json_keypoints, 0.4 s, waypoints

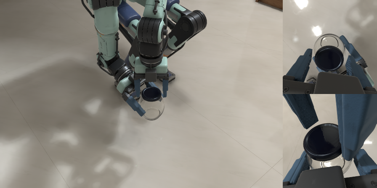R 312 -214 221, 86 15 -48, 17 -99 0, 87. L 320 -218 285, -1 -1 -100, -65 -76 1, 75. Camera 862 -649 898, -60 44 -67, 61 79 -4
{"right": {"points": [208.0, -232.4, 279.1, 302.6, -161.4, 221.6, 320.8, -267.3, 221.3]}, "left": {"points": [321.3, -217.7, 405.0, 289.6, -254.6, 285.5, 351.1, -182.2, 284.6]}}

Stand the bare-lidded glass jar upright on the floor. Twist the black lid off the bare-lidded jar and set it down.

{"right": {"points": [207.8, -232.4, 279.4, 303.3, -166.3, 222.0, 319.8, -262.4, 221.7]}, "left": {"points": [320.7, -218.8, 398.6, 303.0, -239.5, 278.5, 338.1, -197.2, 278.7]}}
